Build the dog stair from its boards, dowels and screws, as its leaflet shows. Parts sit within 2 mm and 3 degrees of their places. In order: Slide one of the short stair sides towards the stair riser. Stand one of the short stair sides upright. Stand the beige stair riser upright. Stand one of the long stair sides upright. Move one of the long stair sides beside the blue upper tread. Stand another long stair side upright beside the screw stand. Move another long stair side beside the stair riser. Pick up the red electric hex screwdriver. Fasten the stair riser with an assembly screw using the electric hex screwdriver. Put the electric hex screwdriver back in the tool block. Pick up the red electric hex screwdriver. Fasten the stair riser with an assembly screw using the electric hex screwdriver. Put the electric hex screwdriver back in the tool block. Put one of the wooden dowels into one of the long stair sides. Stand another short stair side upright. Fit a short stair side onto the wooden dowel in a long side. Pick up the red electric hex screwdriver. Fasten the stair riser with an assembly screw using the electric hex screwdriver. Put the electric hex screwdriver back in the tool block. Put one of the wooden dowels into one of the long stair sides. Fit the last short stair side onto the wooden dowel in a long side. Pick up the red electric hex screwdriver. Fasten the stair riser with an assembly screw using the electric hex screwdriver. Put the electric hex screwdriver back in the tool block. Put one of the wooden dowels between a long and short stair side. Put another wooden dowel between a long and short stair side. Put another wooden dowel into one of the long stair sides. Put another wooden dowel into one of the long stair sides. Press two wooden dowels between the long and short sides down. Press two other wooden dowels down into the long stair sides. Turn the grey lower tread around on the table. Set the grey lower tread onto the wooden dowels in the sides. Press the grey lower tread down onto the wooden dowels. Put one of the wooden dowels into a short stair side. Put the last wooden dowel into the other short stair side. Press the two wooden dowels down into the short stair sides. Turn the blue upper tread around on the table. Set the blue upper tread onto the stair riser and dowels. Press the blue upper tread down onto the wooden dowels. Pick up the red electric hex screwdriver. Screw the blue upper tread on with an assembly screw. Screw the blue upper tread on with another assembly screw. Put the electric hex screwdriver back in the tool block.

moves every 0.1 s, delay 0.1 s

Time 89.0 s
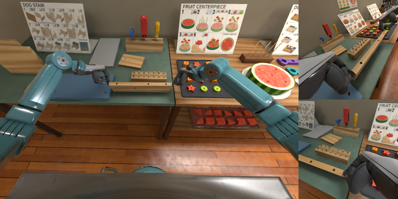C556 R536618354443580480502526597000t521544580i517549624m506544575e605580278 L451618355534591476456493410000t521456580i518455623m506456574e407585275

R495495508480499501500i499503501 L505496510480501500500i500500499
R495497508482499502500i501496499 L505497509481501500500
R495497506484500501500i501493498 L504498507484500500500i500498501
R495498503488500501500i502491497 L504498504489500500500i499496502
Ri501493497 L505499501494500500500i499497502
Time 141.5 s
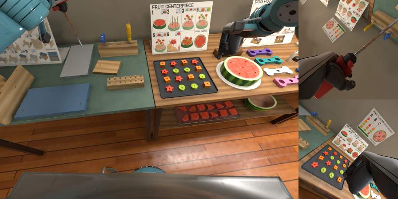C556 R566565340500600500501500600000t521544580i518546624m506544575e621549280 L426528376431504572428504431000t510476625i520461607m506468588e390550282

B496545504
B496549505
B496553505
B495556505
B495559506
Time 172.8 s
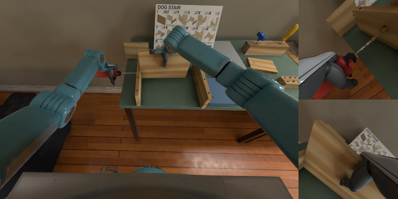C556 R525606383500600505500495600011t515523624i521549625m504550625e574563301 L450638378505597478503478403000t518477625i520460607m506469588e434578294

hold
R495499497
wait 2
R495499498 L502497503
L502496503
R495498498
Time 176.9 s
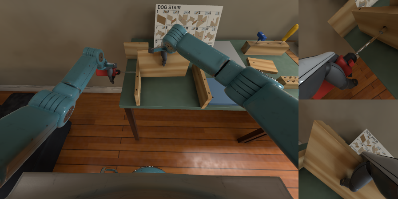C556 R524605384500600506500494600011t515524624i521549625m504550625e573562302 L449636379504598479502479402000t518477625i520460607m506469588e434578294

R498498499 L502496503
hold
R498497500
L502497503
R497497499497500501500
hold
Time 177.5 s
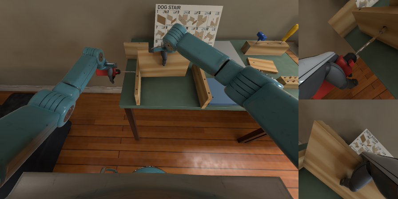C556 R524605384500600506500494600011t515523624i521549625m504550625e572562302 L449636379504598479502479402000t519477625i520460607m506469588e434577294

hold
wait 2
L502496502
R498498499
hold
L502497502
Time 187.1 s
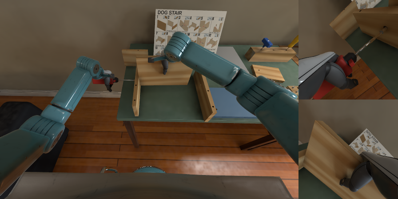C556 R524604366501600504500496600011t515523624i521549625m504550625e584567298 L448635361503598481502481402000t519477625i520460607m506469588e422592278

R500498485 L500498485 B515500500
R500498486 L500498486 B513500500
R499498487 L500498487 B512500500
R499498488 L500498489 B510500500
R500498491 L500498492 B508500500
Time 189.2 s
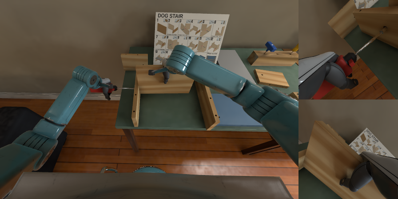C556 R524606353499600505500495600011t516523624i521549625m504550625e589572293 L448636349502598481502481402000t519477625i520460607m506469588e418596269

R500500495 L502499496
R500500495500500502500 L502500497
L501499498
hold
hold
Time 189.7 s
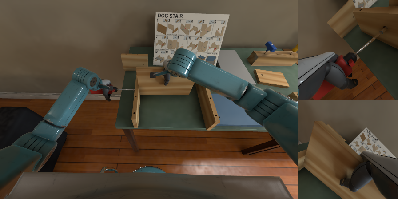C556 R524607352498600506500494600011t515523624i521549625m504550625e590573292 L449636347503598481502481402000t519477625i520460607m506469588e418597267

hold
L501498499497500500500
L501498498494500500500
L501497497492500500500
L502497497492500500500
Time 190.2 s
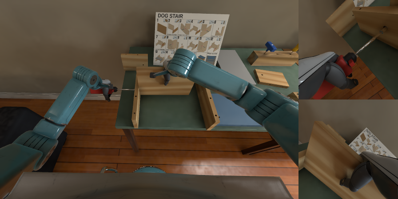C556 R524607352498600506500494600011t515523624i521549625m504550625e590573292 L449636347503597476502476403000t519477625i520460607m506469588e418596269

L502497498491500500500
R499497499 L502497498491500500500
L502497498492500500500
L502496498492500500500
L501496498492500500500
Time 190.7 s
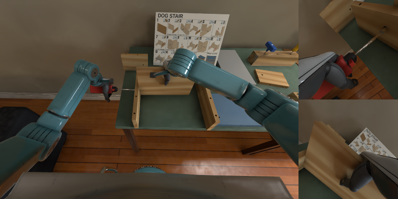C556 R524606352498600506500494600011t515523624i521549625m504550625e591573292 L449635345503592461502461408000t519477625i520460607m506469588e421593274

L501496498492500500500
hold
L502498499498500500500
L502498499
hold
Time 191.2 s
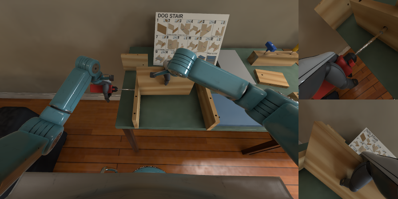C556 R524606352498600506500494600011t515523624i521549625m504550625e591573292 L449635344502588453502453412000t519477625i520460607m506469588e422591278

hold
hold
L501497500497501500500
L501497499494501500500
R498497500 L502496498492501500500
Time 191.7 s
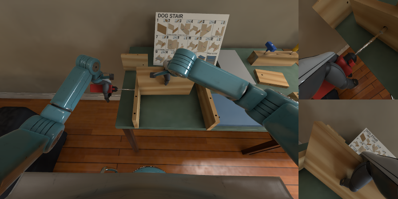C556 R524606352498600506500494600011t515523624i521549625m504550625e591573292 L449634343502585448502448415000t519477625i520460607m506469588e424590280

L502496498492500500500
L502496498492500500500
L502496498492501500500
L501496498492501500500
L501496499492501500500
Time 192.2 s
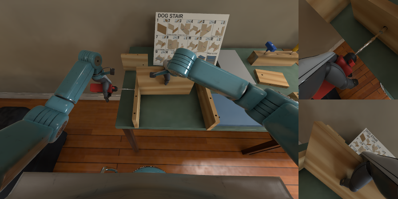C556 R524606352498600506500494600011t515523624i521549625m504550625e590573292 L449633342503576435503435424000t520477625i520460607m506469588e427586285

L502496499492501500500
R499498499 L502496498493501500500
L502497499496502500500
hold
L502498500
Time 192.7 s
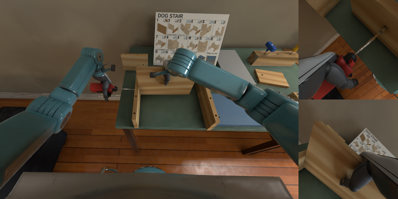C556 R524606352498600506500494600011t515523624i521549625m504550625e590573292 L449632340502566425503425434000t520477625i520460607m506469588e430581291

L502498500502501500500
hold
hold
L494498500
L486499499
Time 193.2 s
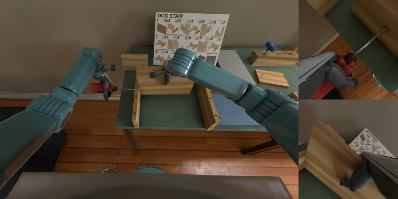C556 R524606352498600506500494600011t515523624i521549625m504550625e591573292 L449632340503566425503425434000t520477625i520460607m506469588e431581291

L476503494502501500500
L468507488
L464510484
L465510483501500499500
Rt503543480i497473484m502481487 L466510483
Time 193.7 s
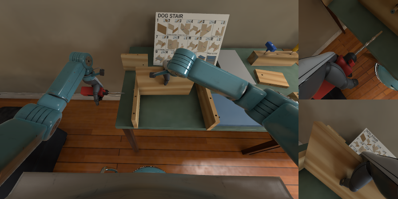C556 R524606352498600506500494600011t516523624i521549625m504549625e590573292 L436635336502567426502425433000t520477625i520460607m506469588e423584286

L468513483501499499500
L478522487
L488532490
L496537493
L499538494
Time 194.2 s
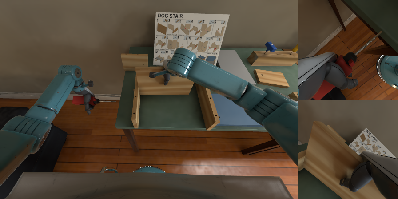C556 R524606352498600506500494600011t515523624i521549625m504549625e590573292 L424647329504567426501426433000t520477625i520460607m506469588e415588278

L500537495
L500535496
L500529497
L500521498
L500511499
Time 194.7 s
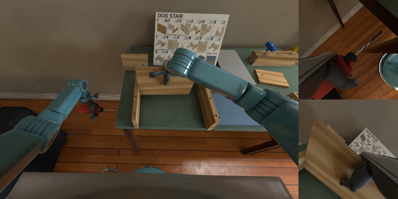C556 R524606352498600506500494600011t515523624i521549625m504549625e590573292 L424664326504567425501425433000t520477625i520460607m506469588e420590278

hold
hold
hold
hold
hold
L499498490498500500500
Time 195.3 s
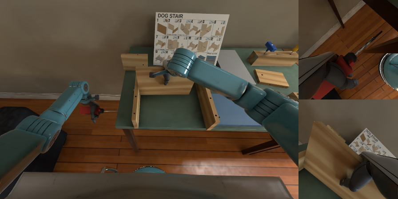C556 R524606352498600506500494600011t515523624i521549625m504549625e590573292 L424666326504567426501426433000t520477625i520460607m506469588e421590279

L499498479494500500500
L499498471492500500500
L500497468491500501500
L500497465490500501500
L500497465490500500500
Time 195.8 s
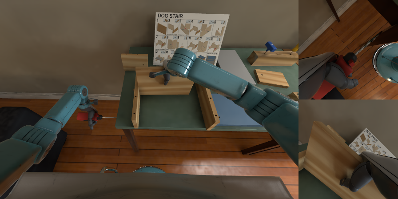C556 R524606352498600506500494600011t515523624i521549625m504549625e590573292 L424665313503558418502418442000t520477625i520460607m506469588e418593272

L499497465490500500500
L501497466491501500500
L509498472492500500500
L519498480494500500500
L529499490
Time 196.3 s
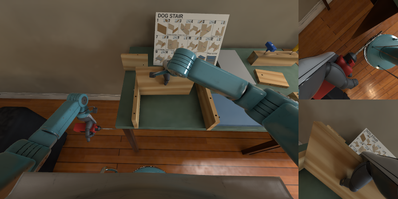C556 R524606352498600506500494600011t515523624i521549625m504549625e590573292 L426664296503544410502410456000t520477625i520460607m506469588e414597263

L533499496
L535499499
L532499499500500500500
L527499500
L520499500
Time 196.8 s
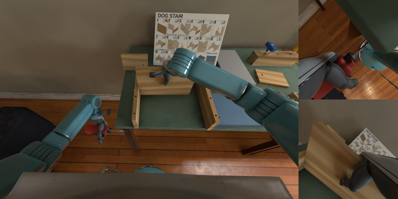C556 R524606352498600506500494600011t515523624i521549625m504549625e590573292 L444663294503542409502409458000t520477625i520460607m506469588e423601262

L511499500
hold
hold
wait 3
L499500500
hold
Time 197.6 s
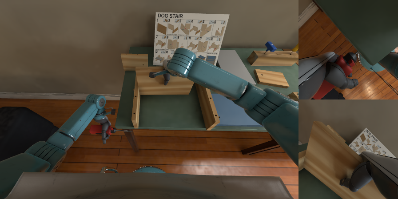C556 R524606352498600506500494600011t515523624i521549625m504549625e590573292 L446663294503542409501409458000t520477625i520460607m506469588e424602262

hold
hold
L505499501
L511499501
L515500502
L515499502e506499505
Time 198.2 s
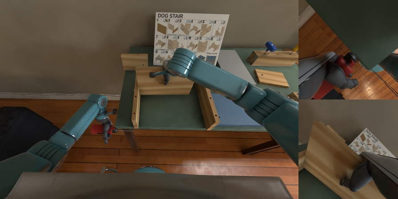C556 R524606352498600506500494600011t515523624i521549625m504549625e590573292 L450664295503542409501409458000t520477625i520460607m506469588e426602263

L511497501e503499504
L508496501e502500501
hold
L502498500
hold
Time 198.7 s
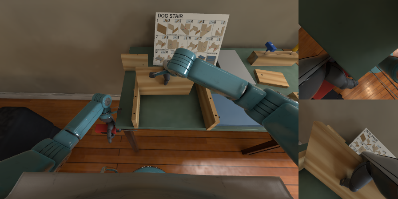C556 R524606352498600506500494600011t515523624i521549625m504549625e590573292 L453663295503542409501409458000t520477625i520460607m506469588e427602264

L500499500
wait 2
L500498500
Rt502543480
L500498500
L500498500
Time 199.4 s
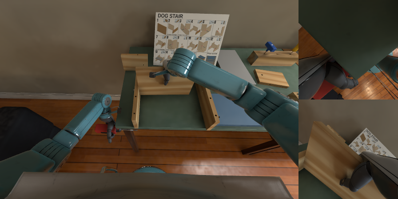C556 R524606352498600506500494600011t515523624i521549625m504549625e590573292 L453662295503542409501409458000t520477625i520460607m506469588e427602264

L500497500
L500497500
L500497500
L500497500
L500497500
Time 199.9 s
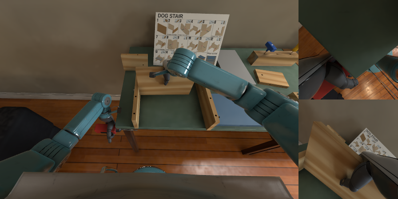C556 R524606352498600506500494600011t515523624i521549625m504549625e590573292 L453662295503541409502409459000t520477625i520460607m506469588e427602264

L500497499
L500497499
L500497500
hold
L500498500
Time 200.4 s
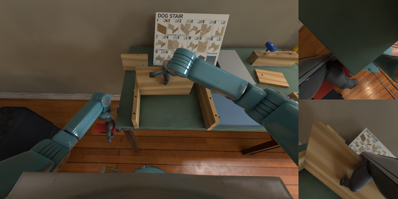C556 R524606352498600506500494600011t515523624i521549625m504549625e590573292 L453660295503542409501409458000t520477625i520460607m506469588e427602263

L500498500
L500497500
L500497500
hold
L500498499
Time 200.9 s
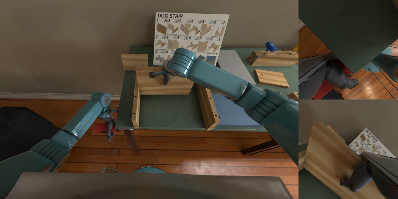C556 R524606352498600506500494600011t515523624i521549625m504549625e590573292 L453659295503542409501409458000t520477625i520460607m506469588e427602263

L500497499
L500496499
L500499500
R500498499
hold
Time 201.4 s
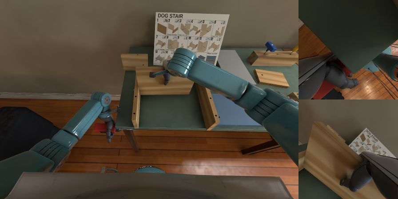C556 R524606352498600506500494600011t515523624i521549625m504549625e590573292 L453659295503541409502409459000t520477625i520460607m506469588e427602264

hold
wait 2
L494503500
L487505500
L477504500
L469501501
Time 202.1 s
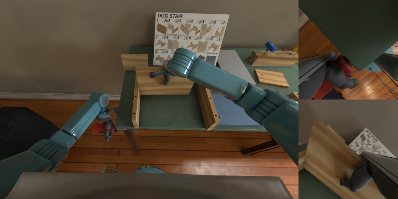C556 R524606352498600506500494600011t515523624i521549625m504549625e590573292 L450661295503542409502409459000t520477625i520460607m506469588e425602263

L463500501
L461500501
L460500501
L461498502
L469490508503500500500
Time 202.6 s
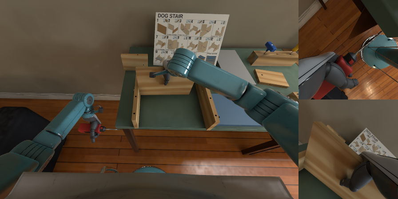C556 R524606352498600506500494600011t515523624i521549625m504549625e590573292 L430661295503542409501409458000t520477625i520460607m506469588e416599262

L478482516505500501500
L489475522506500501500
L497471525506500501500
L502469526506500500500
L503470527506500500500e496488516
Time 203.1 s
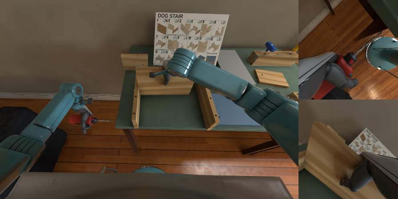C556 R524606352498600506500494600011t515523624i521549625m504549625e590573292 L423649307503550413502413450000t520477625i520460607m506469588e411593267

L505473529507500500500e494484520
L508476531507500500500e496481523
L513480532506500500500e504484524
L515483533506499500500
L517486534506499500500
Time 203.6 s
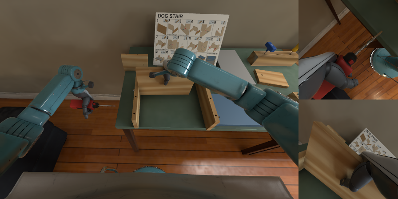C556 R524606352498600506500494600011t515523624i521549625m504549625e590573292 L427639321503558418502418442000t520477625i520460607m506469588e410586275

L517486534506500500500
L518487533506500501500
L519487530506500501500
L523490522505500500500
L526494513
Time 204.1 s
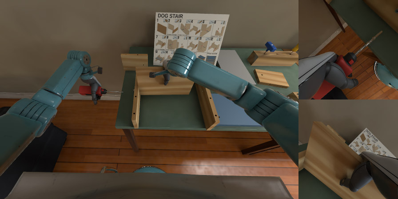C556 R524606352498600506500494600011t515523624i521549625m504549625e590573292 L438632339503565424503424435000t520477625i520460607m506469588e421579289

L523498505
L517499502
L509499500
L504499500501500500500
L501499500
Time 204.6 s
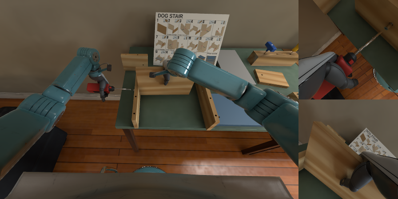C556 R524606352498600506500494600011t515523624i521549625m504549625e590573292 L445632340503566425503425434000t520477625i520460607m506469588e426579291

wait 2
L502499499
L504500499
L505501499
L504500499
L504499499
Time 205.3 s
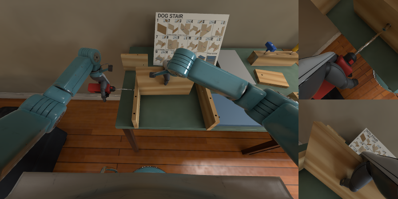C556 R524606352498600506500494600011t515523624i521549625m504549625e590573292 L446632340503566425502425434000t520477625i520460607m506469588e426579291

L503499499
L502500500
L502499500
L502499500
L503499500
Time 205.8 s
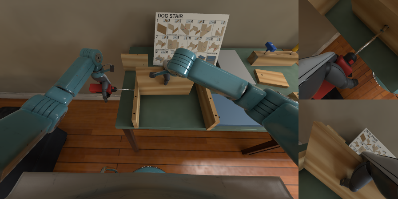C556 R524606352498600506500494600011t515523624i521549625m504549625e590573292 L448632340503566425502425434000t520477625i520460607m506469588e427580291

hold
L503499500
hold
L502498500
hold
hold
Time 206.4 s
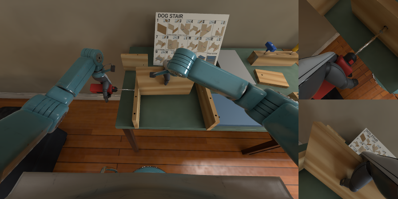C556 R524606352498600506500494600011t515523624i521549625m504549625e590573292 L449632340503566425503425434000t520477625i520460607m506469588e428580291

hold
L505499500
L509499500
L509499500
hold
hold
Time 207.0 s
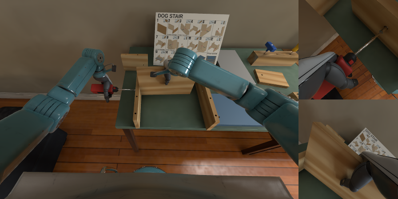C556 R525606352498600506500494600011t514523624i521549625m504549625e591573292 L450633340504565424503424435000t519477625i520460607m506469588e429580291

L503498501
L500498501
L497498501
L494498501
L493498501
Rt504543480 L494499501
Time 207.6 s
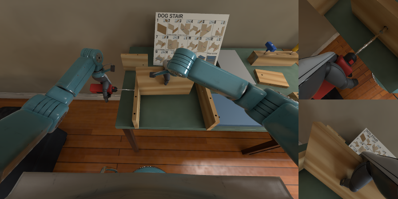C556 R524606352498600506500494600011t515523624i521549625m504550625e590573292 L448632340503565425503424435000t520477625i520460607m506469588e428580291

hold
L498499500
hold
hold
L504499500
L510499500
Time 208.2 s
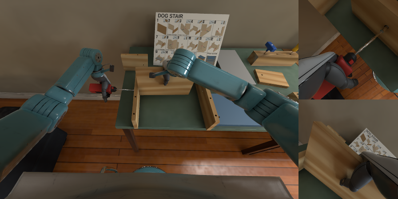C556 R524606352497600506500494600011t515523624i521549625m504549625e590573292 L448632340503566425503425434000t520477625i520460607m506469588e427580291

L513499499
L512499500
L510499500
hold
L506499499
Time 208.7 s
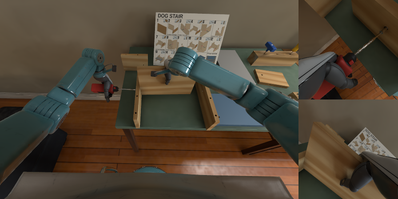C556 R525606352498600505501495600011t514523623i521549625m504549625e591572292 L451633340505567426503426433000t518476625i520461607m506469587e428581290

L504498500
L501497500
L497498500
L494498500
L493498500
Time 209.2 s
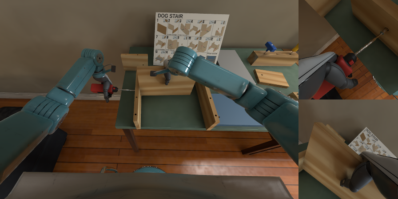C556 R525606352498600504500496600011t514522623i521548625m504549625e590572292 L450633340504567426502426433000t519476625i520461607m506469587e428581290

L494498500
Rt505545480m502482488
hold
hold
R502498500 L500500500
R503498500 L501500500
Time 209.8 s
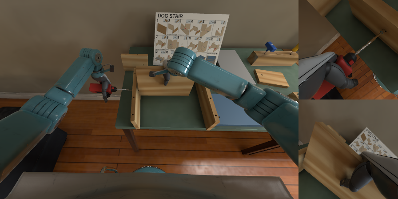C556 R524606352497600504500496600011t514522624i521548625m504549625e590573292 L448632340503567426502426433000t519477625i520461607m506469587e427580290

R502498499 L504499500
R502498499501500500500
R502498499 L503499499
R503499500 L503499499
R503498500 L504499500
